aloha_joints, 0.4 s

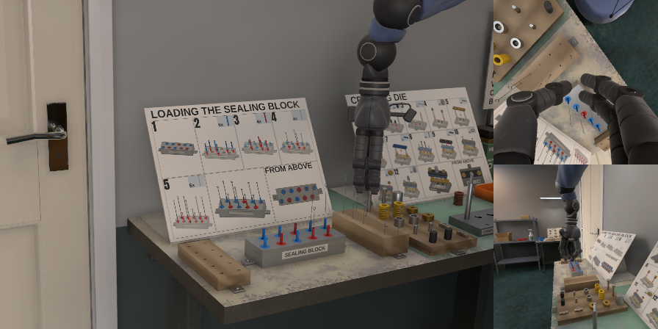R joints 125 38 -118 123 -67 23 69, 628 -154 153, -5 8 -100, -23 97 9, 12, tips 0 -18 177, 15 17 178, -15 16 178. Torso joints 569. Base. Camera 167 1181 559, 47 -84 -26, -87 -50 3
[2.181, 0.669, -2.062, 2.139, -1.166, 0.402, 1.201, 0.08, 0.000, -0.018, 0.177, 0.015, 0.017, 0.178, -0.015, 0.016, 0.178, 0.569, 0.000, 0.000, 0.000]

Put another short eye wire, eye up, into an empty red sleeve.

[2.142, 0.702, -2.088, 2.211, -1.140, 0.329, 1.228, 0.08, 0.000, -0.018, 0.177, 0.015, 0.017, 0.178, -0.015, 0.016, 0.178, 0.568, 0.000, 0.000, 0.000]
